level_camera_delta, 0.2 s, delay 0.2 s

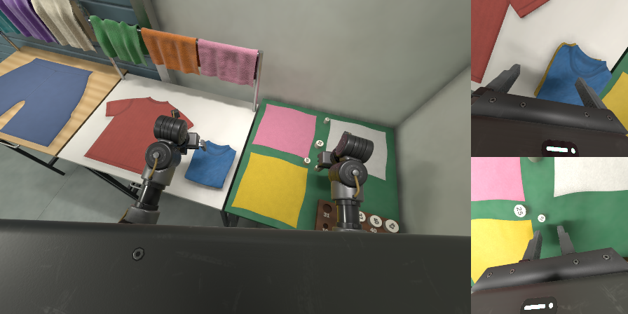R 343 699 324, 2 99 15, 99 0 -14, 32. L -179 660 397, 1 96 29, 100 0 -4, 110. Base. Camera 1563, 0 88 48, 100 0 0

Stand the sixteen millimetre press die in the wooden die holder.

R492526527500481500500 L500500500 B500500500
